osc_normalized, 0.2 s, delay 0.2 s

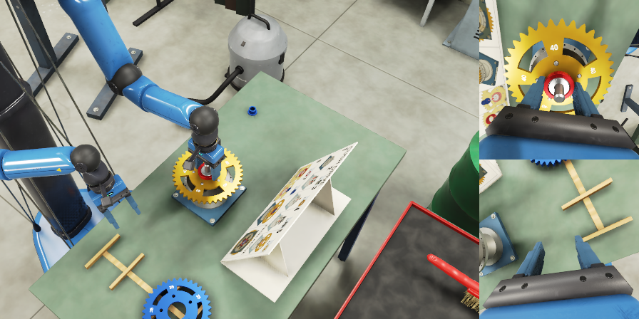R 413 -96 968, 42 -6 -91, -40 -91 -13, 60. L 546 134 1018, -1 0 -100, -99 14 1, 55. Base. Camera 1013 -506 2179, -28 50 -82, 86 51 1

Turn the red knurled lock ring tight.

[0.000, 0.000, 0.000, 0.000, 0.000, 0.000, -0.28, 0.003, 0.004, -0.001, -0.011, 0.006, -0.650, 0.05, 0.000, 0.000, 0.000]
